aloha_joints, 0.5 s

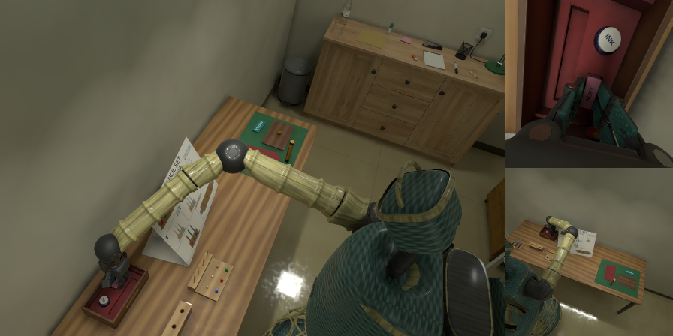R joints 101 4 59 72 109 65 -27, 840 137 34, 3 0 -100, 100 -3 3, 25. Torso joints 607. Base. Camera 351 550 1315, 14 -65 -74, -93 -34 13
[1.755, 0.078, 1.037, 1.262, 1.906, 1.137, -0.477, 0.23, 0.607, 0.000, 0.000, 0.000]

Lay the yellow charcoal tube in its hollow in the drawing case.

[1.875, 0.168, 1.079, 1.455, 1.930, 1.150, -0.371, 0.23, 0.607, 0.000, 0.000, 0.000]
